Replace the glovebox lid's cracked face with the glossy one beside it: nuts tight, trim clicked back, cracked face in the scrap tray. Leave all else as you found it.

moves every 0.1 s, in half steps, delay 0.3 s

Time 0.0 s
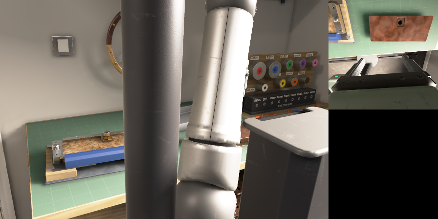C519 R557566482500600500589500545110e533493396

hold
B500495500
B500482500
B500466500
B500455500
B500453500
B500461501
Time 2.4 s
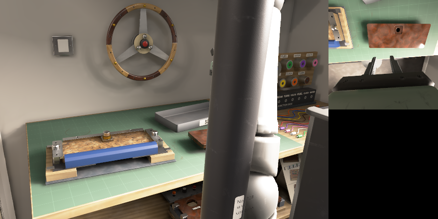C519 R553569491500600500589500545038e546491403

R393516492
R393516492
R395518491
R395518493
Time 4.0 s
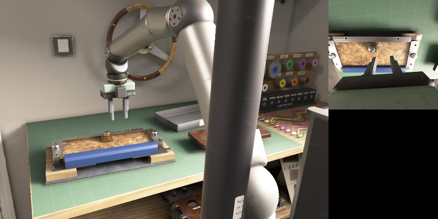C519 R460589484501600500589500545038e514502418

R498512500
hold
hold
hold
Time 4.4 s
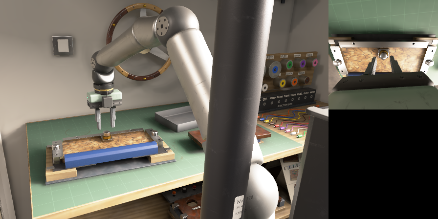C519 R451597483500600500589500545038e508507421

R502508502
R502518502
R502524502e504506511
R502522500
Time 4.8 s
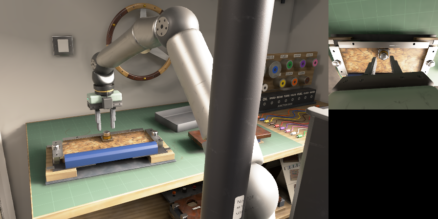C519 R451597483500600500589500545038e508507421

R502516500
R498510500
hold
R500502500
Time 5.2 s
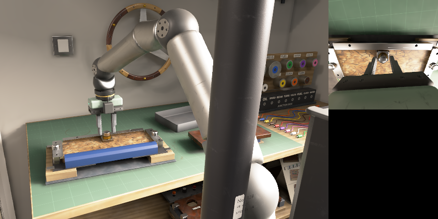C519 R451602483500600500589500545038e509508423

R500500500502500500462
hold
R500500500500500500500
hold
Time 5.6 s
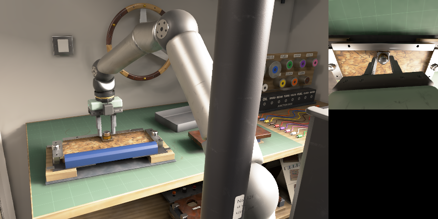C519 R451603483500600500589500545038e508509423

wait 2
R500494500
R500486500
R500476500
R502466502500502500500
R505474515500514500500
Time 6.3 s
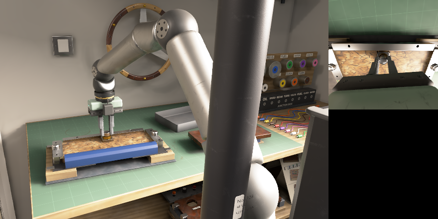C519 R451603483500600500589500545023e508509423

R507478534500528500500
R511490560500550500500
R514508581498570500500
R517528586500578502500
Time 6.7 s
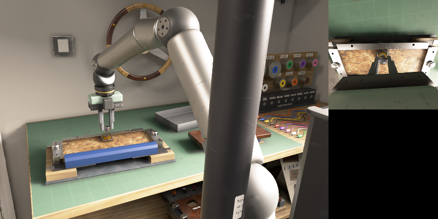C519 R452597485500600501591500541023e509508422

R516544582502580500500
R514560567502578500500
R509570549500578500500
R506560528500578500500
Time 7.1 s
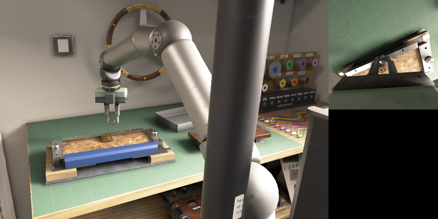C519 R455599501500600500600500494023e505516430

R501546513502572500500
R500530502502552500500
R500520500500528500500
R500512500500510500500
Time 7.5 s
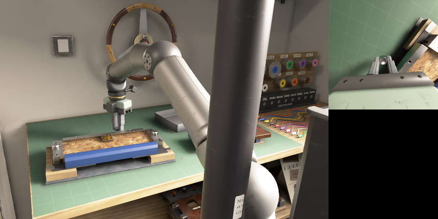C519 R457612512500600499578499438023e500528437

R500508500
hold
R500502500500500500500
hold
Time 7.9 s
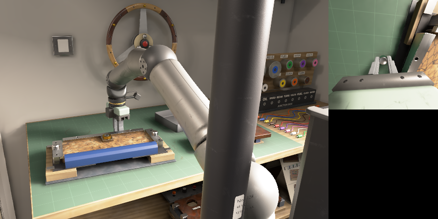C519 R457617512500600500560500420023e498530437

hold
R500500500500500500515
hold
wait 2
R500492500
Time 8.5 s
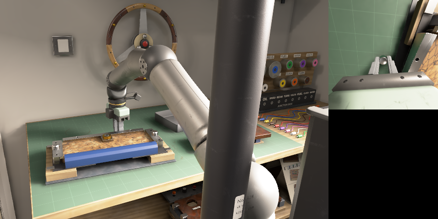C519 R457618512500600500560500420023e498530437

R500478500
R499456496500510500505
R497434485500528500500
R494428464500544500500
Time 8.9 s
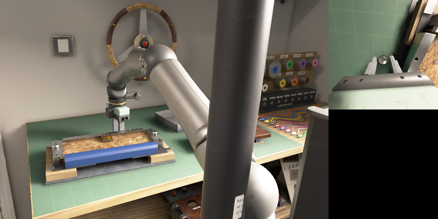C519 R457617512500600500560500420038e498530437

R489434440500558500500
R483452422500564500500
R483472412498566500500
R484490416498568500500
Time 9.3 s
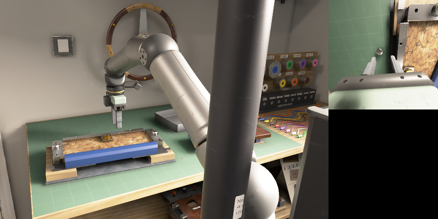C519 R456603507500600501538500407043e498523431

R487506431500568500500
R490516453500560500500
R496518474500548500500e495496485
R498512491500532500500e498500498
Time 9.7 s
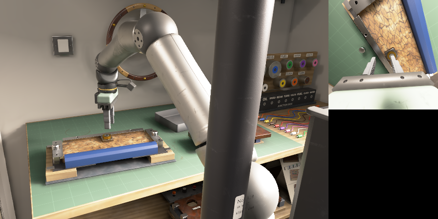C519 R452598488500600500487500401043e496510416

R500506498e498502502
hold
R500500500500500500500
hold
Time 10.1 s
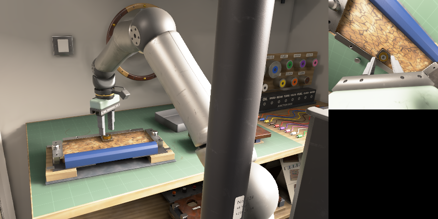C519 R451601483500600501457501410043e495508411

hold
R500506500
R500514502
R500518502
R500516500
R500512498
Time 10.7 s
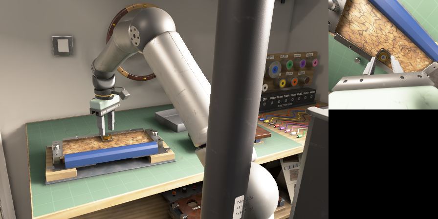C519 R451601483500600501457501410043e495508411

R500508500498500500460
R500504500498500500460
R500500502500500500471
hold
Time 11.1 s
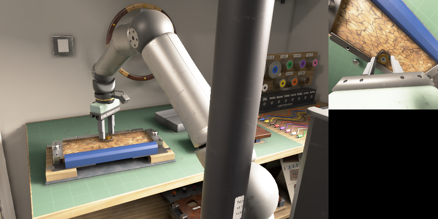C519 R451605483500600500457500410043e494510412

R500500500500492500500
R500500500500450500500
R500500500500406500500
R500500502500388500500
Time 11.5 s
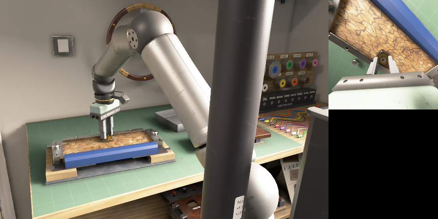C519 R451605483500600500457500410029e494510413

R500500502500384502500
R500500502500382502500
R500500502500382500500
R500500502502382500500
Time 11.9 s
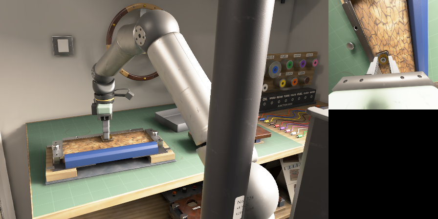C519 R451605483500600500525500403029e497509415

R500500502502384500500
R500500502500384500500
R500500502500384502500
R500500502500382502500
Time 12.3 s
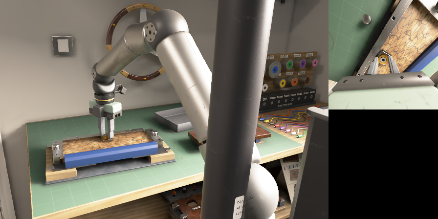C519 R451605483500600500592500460029e502509419

R500500502502382500500
R500500502500382502500e529506525
R500500502500384500500
R500500502500384500500
